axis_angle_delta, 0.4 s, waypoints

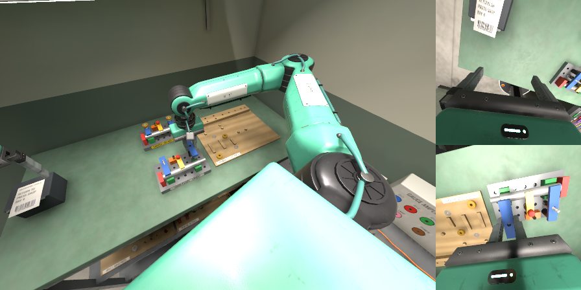R 484 -215 987, 0 0 -100, 20 98 0, 23. L 566 238 1093, 0 0 -100, 0 -100 0, 110. Base. Head -40 48. Camera 116 -51 1434, 51 -43 -75, -64 -77 0

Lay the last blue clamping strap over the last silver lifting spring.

right position: 0.0 0.0 -0.5; rotation: -0.14 -0.28 0.95 0.1; gripper: 0.0
left position: 0.0 0.0 0.0
base: 0.0 0.0 0.0
